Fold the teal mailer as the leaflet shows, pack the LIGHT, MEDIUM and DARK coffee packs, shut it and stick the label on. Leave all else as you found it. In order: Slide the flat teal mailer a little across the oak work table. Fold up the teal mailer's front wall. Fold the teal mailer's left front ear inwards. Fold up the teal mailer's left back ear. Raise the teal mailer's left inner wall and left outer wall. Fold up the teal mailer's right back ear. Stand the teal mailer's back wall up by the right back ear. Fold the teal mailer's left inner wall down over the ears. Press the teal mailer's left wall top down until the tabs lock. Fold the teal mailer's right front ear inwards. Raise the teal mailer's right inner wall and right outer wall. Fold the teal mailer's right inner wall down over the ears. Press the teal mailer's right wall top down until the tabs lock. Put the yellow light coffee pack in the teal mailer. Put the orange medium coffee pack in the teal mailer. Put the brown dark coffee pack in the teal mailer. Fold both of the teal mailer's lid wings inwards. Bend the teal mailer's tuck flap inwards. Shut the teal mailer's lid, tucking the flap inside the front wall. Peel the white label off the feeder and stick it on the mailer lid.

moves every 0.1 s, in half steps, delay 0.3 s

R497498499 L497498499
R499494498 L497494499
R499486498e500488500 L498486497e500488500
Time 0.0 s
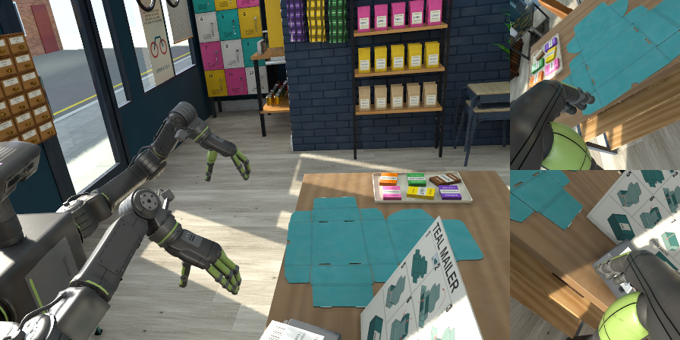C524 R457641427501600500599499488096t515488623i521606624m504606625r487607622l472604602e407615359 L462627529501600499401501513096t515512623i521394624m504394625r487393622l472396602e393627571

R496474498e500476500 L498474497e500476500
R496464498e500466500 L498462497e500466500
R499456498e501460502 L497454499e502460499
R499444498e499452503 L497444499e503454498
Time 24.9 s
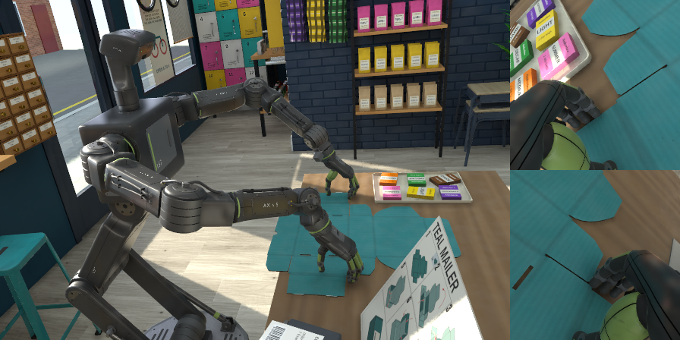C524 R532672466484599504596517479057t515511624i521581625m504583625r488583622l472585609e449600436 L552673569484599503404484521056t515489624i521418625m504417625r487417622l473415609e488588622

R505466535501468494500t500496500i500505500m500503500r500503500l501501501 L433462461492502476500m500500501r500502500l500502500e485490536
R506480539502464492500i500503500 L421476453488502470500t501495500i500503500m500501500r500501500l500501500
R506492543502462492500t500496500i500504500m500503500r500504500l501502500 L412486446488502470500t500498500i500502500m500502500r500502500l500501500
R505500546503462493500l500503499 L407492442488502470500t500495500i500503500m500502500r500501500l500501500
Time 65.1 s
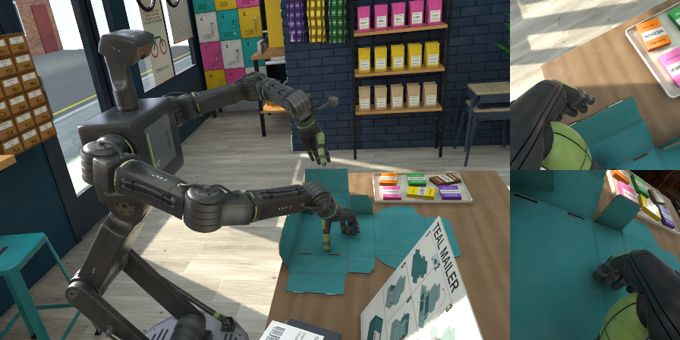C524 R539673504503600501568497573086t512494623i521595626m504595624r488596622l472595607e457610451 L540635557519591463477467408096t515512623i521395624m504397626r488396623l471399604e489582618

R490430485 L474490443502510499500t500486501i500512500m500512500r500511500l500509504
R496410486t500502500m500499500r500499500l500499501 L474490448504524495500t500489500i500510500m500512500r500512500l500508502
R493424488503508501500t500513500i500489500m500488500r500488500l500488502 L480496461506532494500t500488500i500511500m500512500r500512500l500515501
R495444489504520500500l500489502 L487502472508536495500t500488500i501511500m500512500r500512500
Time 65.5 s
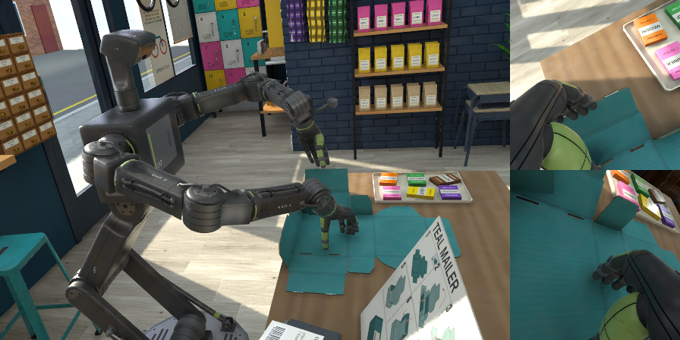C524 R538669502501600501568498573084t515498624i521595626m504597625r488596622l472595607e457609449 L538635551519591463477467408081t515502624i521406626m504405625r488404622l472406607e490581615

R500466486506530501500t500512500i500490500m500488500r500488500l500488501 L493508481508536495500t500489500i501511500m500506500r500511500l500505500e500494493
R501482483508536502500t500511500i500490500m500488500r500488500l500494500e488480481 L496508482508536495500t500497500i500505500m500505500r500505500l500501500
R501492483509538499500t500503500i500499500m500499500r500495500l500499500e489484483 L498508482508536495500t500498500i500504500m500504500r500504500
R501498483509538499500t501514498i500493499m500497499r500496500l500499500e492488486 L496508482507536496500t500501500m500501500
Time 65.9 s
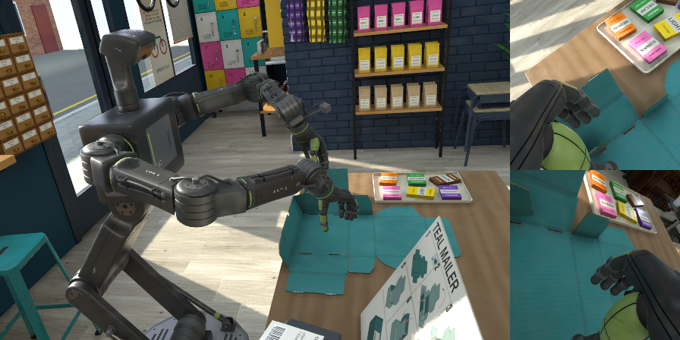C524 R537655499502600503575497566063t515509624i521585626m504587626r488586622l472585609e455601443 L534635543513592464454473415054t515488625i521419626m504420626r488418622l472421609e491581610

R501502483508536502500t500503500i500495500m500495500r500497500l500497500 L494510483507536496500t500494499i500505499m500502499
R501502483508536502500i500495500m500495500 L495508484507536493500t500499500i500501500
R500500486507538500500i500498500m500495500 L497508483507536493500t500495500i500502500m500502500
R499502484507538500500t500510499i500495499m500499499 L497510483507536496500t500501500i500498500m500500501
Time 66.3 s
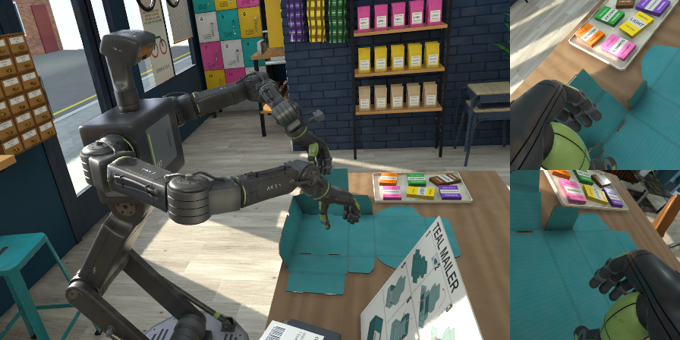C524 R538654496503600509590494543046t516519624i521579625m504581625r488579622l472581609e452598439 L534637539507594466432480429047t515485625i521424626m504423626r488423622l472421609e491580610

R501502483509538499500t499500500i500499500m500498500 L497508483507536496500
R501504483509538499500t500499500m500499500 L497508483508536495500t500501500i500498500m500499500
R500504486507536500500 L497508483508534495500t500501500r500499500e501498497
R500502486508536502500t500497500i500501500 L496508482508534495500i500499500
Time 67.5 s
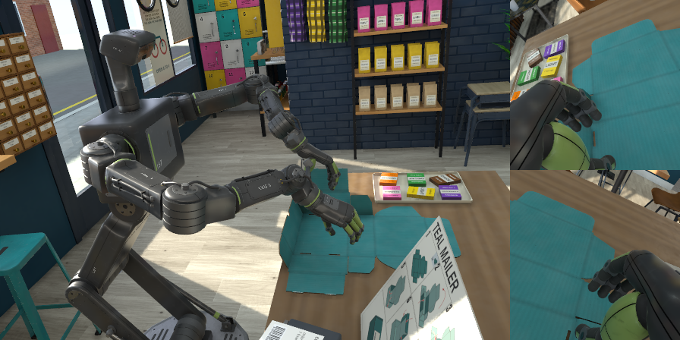C524 R540657485515596522592495461042t515518624i521575625m504575625r488576622l472578609e449601437 L532644528498598482400497499045t515483624i521423625m504424625r488423622l472420609e491582611

R500504486510536501500 L494508483508536495500e501506494
R500502486510536501500 L494508483507536493500i500499500r500499500e502506492
R499502484507538500500 L494508483506534494500e502504492
R500502486507538500500 L495512484507534496500e502506492
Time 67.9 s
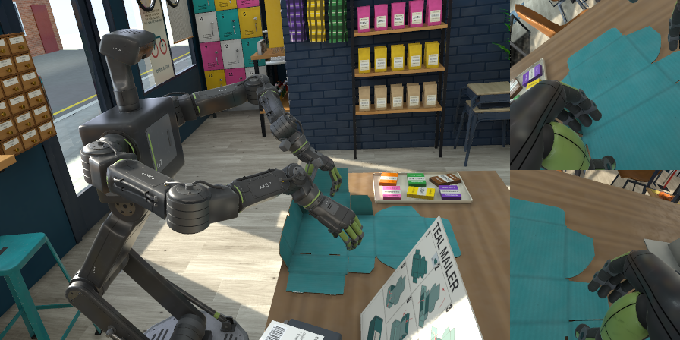C524 R541658481521595523578498437042t515518624i521575625m504575625r488576622l472578609e451602439 L532646524497599489404500526046t515484624i521423625m504423625r488423622l472420609e491582610

R500502486507536500500 L495520484508536495500e503512489
R500502486507536500500 L496528486508536495500e503514489
R500502486507536500500 L495538489505528497500e503518486
R500502486507536500500 L495550492503514498500
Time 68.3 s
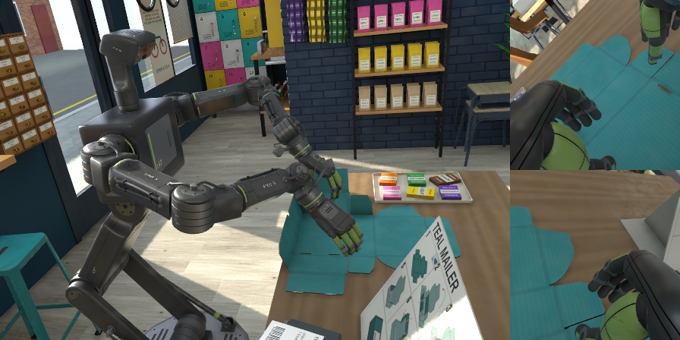C524 R542658478527594523557504418042t515518624i521575625m504575625r488576622l472578609e453604441 L531649521499600496414502551046t515484624i521422625m504423625r488422622l472420609e491583608

R500502486508536502500 L494544494502506499500
R500500486507538500500 L499518498
R500502486507538500500 L498502501
R500502486509536499500
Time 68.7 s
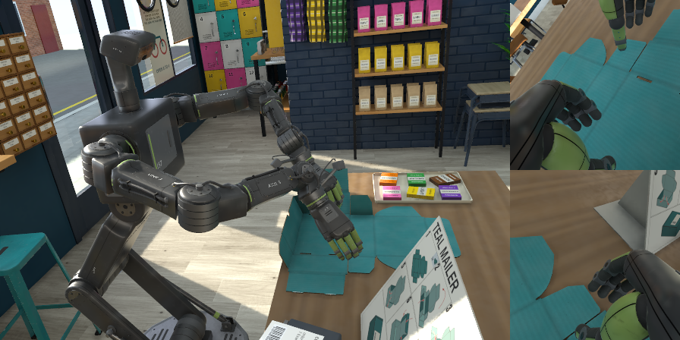C524 R543660474532592520533509406042t515518624i521575625m504575625r488576622l472578609e455606445 L530659518501600500424501565046t515484624i521422625m504423625r488422622l472420609e492587606

R498502489507526500500
R497498495503512501500
hold
hold
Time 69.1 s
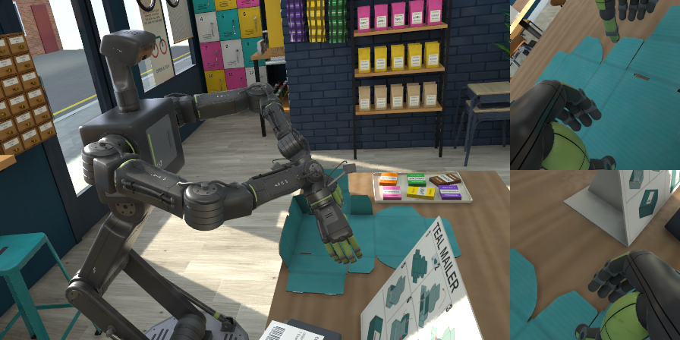C524 R544660471537591517507516401042t515518624i521575625m504575625r488576622l472578609e457607449 L530660518501600499424501565046t515484624i521422625m504423625r488422622l472420609e492589605

R498498501
hold
hold
R498498501 L498496504
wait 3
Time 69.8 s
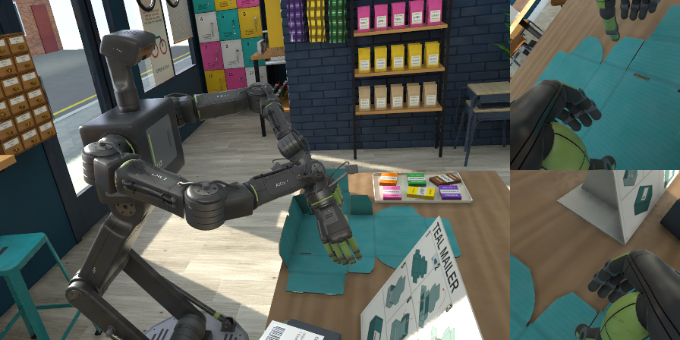C524 R544660471537591517504516401042t515518624i521575625m504575625r488576622l472578609e458608450 L530660518501600499424501565046t515484624i521422625m504423625r488422622l472420609e492589605

Rt500499500i499502500m500499500
Rt500492502i498510502m500489494r500494498l500498500
Rt500481501i496519501m501475477r501477485l503483496
Rt500474500i495525499m502470458r502467465l506466481
Rt500477497i496520497m502480460r502472452l507464459
Ri498512497m501493476r502487461l504479459
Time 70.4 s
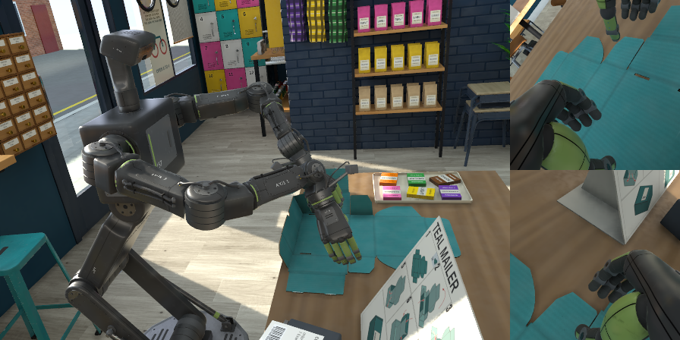C524 R544660471537591517504516401044t515517625i520578626m504572624r488574621l472577609e458608450 L530660518501600499424501565046t515484624i521422625m504423625r488422622l472420609e492589606

Rm501498491l501494473
Rm500500495
Rr500500497
Rm500501497l501500498
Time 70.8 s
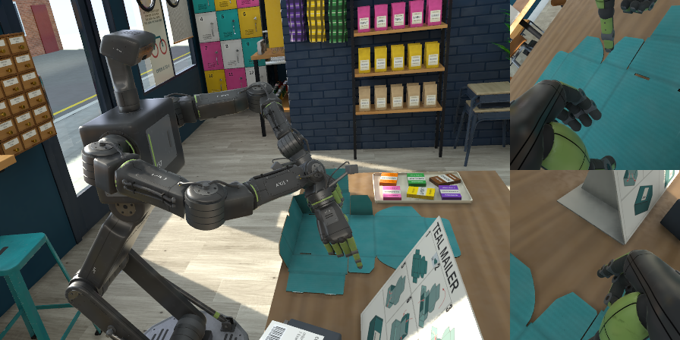C524 R544660471537591517504516401069t515490623i515604624m506543580r490540574l479538572e458608450 L530660518501600499424501565046t515484624i521422625m504423625r488422622l472420609e492589606

hold
Rl501500498
Rl500500498
hold
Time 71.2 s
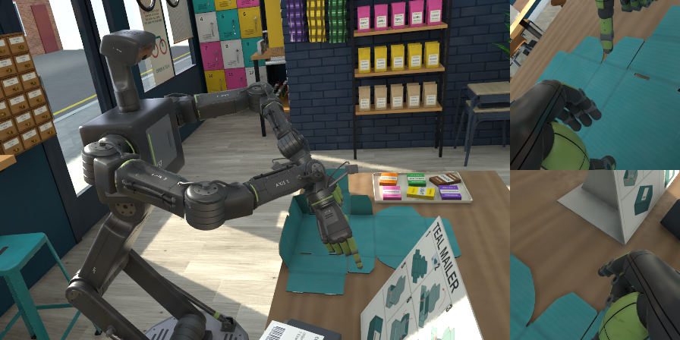C524 R544660471537591517504516401072t515488623i515605624m506543575r490540566l479538562e458608450 L530660518501600499424501565046t515484624i521422625m504423625r488422622l472420609e492589606

hold
Rt500514502i499492502l500501499 L494540499
Rt501517500i500488501 L492578498
Rt501516497i500488501 L492572498
Rt500511491i500493499 L497538499
R498496501t501512484i500491490 L497520502e500508493
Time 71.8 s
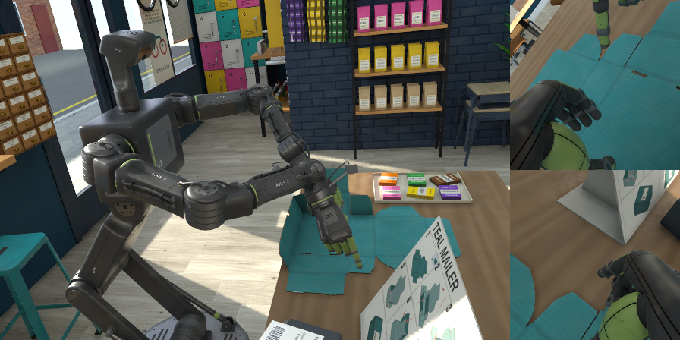C524 R544660471537591517504516401057t515498624i515597626m506544575r490540566l479539560e458608450 L530668518501600500424501565046t515484624i521422625m504423625r488422622l472420609e492594604

Ri500489484e506494506 L497520502
Rt500505491i501489483 L497522502
Rt500504496i501496491 L498530504
Ri501497496
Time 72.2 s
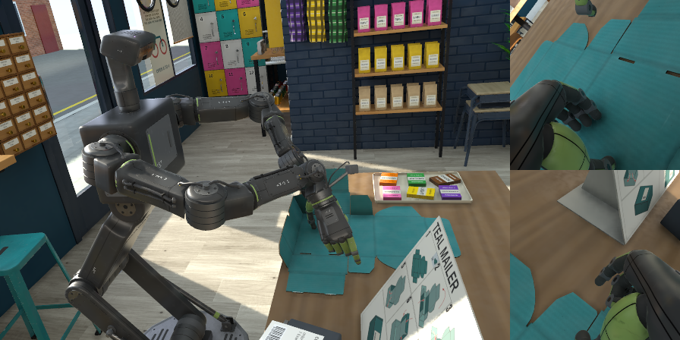C524 R544660471537591517504516401034t516514610i515582618m506544575r490540566l479539560e458607450 L530674518501600499424502565047t515484624i521422625m504423625r488422622l472420609e492597603

Rt500502500i500499500 L496530505
Rt500506499i501494498m500500497r500501498l500500498 Lt501498501
Rt500502500i500498500m500500499r500501500l500500499 Lm500499500
Rt500499500m500500501l500500501 Lt502497501
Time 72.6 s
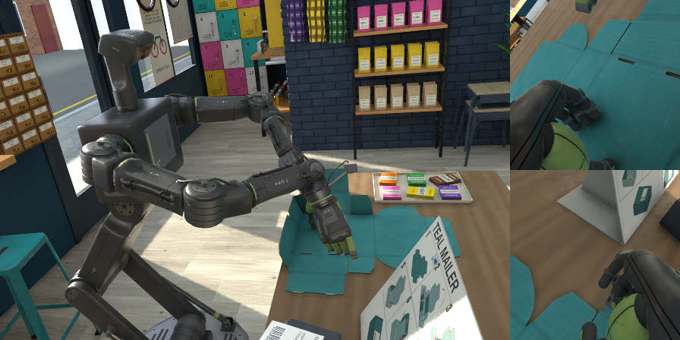C524 R543660471537591517505516401028t516518606i516577608m506544575r490540566l479539560e458607450 L530674517501600499424501565048t514485624i521423625m504423625r488422622l472420609e492597602

Rt500497500m500500502r500500501l500500501 Lt502497501
Rt500498500m500500501
R501500497
Lt503496501
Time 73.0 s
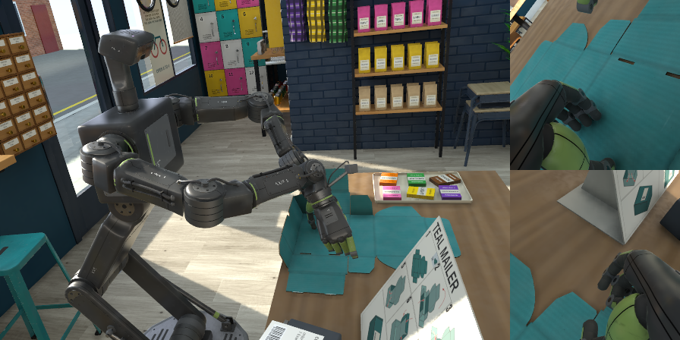C524 R543660471537591517505516401025t516519606i516575608m506543574r490541566l479539559e458607451 L530674517501600499424501565048t514485624i521423625m504423625r488422622l472420609e492597602

hold
hold
R500534500 Lt503496501
R499566498
R497572499
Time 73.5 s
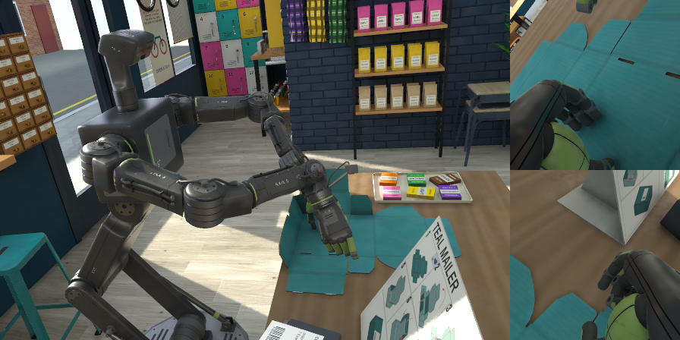C524 R544660471537591517505516401026t516518606i516575608m506544575r490541566l479539559e458607450 L530674517500600500424500565048t514485625i521423625m504422625r488422622l472420609e492597602

R500556500 Lt504495500
R500538500
R500520500 L495532508
R500514500
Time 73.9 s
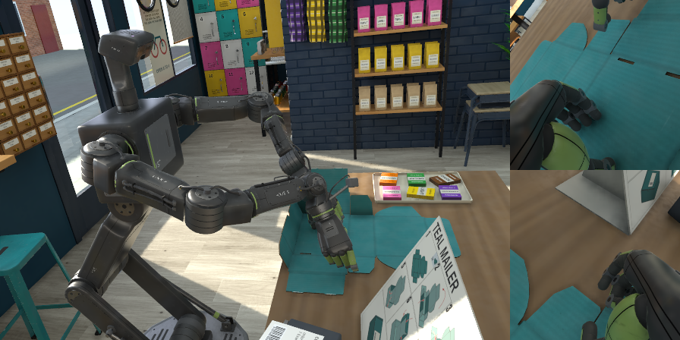C524 R544671470537591517504516401026t516518606i516575608m506544575r490541566l479539559e458613452 L530674517500600500424500565048t514485625i521422625m504422625r488422622l472420609e492597602

R501514502 Lt504495500
R503508508e504498507
R502508515 Lt505495500
R504506521i499501501
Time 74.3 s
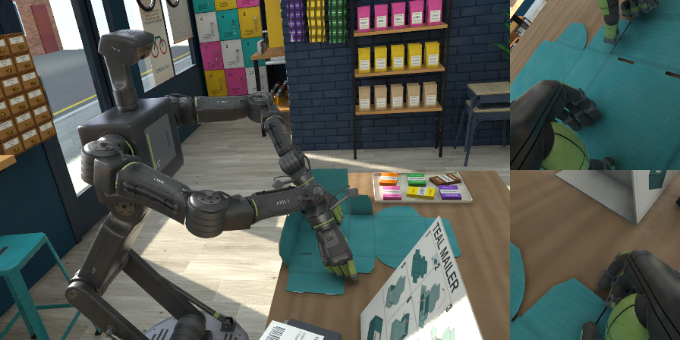C524 R544677470537591517504516401026t516518606i516575607m506544575r490541566l479539559e457616454 L530674517500600500424500565048t514485625i521422625m504422625r488422622l472420609e492597602

R504506521 Li499501500
hold
Ri500500502 Lt505494500
R501508506i500499502
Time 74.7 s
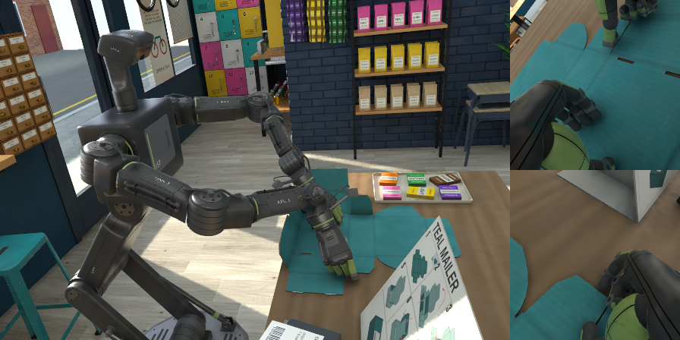C524 R544677472538591516504515401026t516518606i517575607m506544575r490541566l479539559e458615456 L530674517501600500424501565048t514484624i521422625m504422625r488422622l472420609e492597602

Li500502500
R501508506504498500500i500498502
R501504506517494501500
R501500509531488500500
R500498507538484500500i500497501 Lt506494500
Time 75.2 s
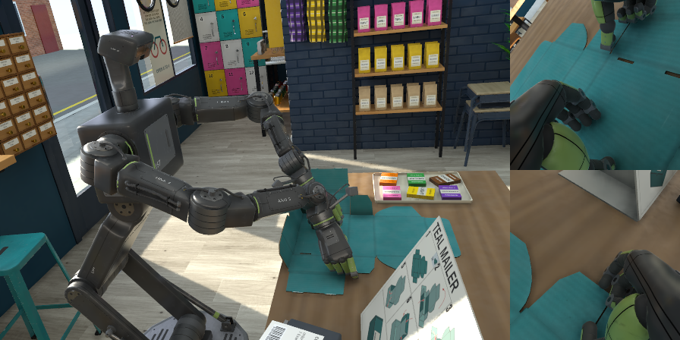C524 R544677473538591515504515401027t516518606i516577607m506544575r490541566l479539559e459615457 L530674518501600500424501565048t514484624i521422625m504422625r488422622l472420609e492597602

R500496507538484500500 Lt506494501
R502494511532486499500i500496500
R501490513527488497500i501495500 Li500502500
R503486517518492498500
